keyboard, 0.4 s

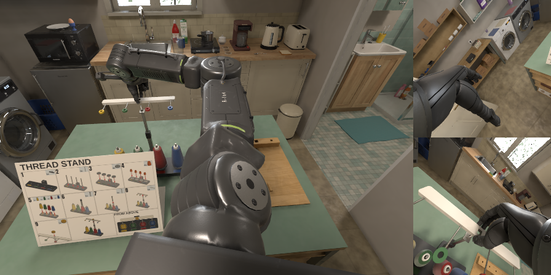R -257 385 644, 0 100 -1, -8 1 100, 19, tips 13 23 104, 19 55 105, 6 55 105, -8 36 47, -17 32 46. L -416 146 -172, 0 100 0, 99 0 -17, 81, tips 13 10 103, 18 -89 104, 3 -90 105, -11 -90 102, -24 -88 86. Base. Head -80 42. Camera 727, 0 67 74, 100 0 0

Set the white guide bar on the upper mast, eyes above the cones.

R> f17 s1 x15
